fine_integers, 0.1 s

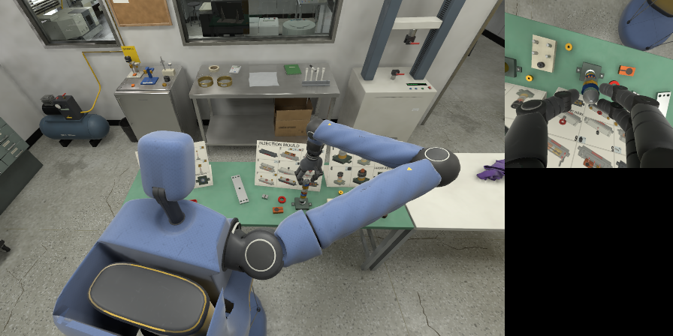R 634 -359 1021, 1 -1 -100, -39 92 -1, 33, tips 0 -28 177, 15 27 178, -15 26 178. Base. Camera -201 -302 2012, 64 19 -74, 25 -97 -3
63431,-35909,102096,-6175,30721,-128,3259,0,-2833,17669,1517,2703,17834,-1517,2648,17781,0,0,0

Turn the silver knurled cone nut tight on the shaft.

63544,-35814,102134,-12541,28681,-265,3271,0,-2845,17666,1517,2714,17828,-1517,2659,17775,0,-2,-3
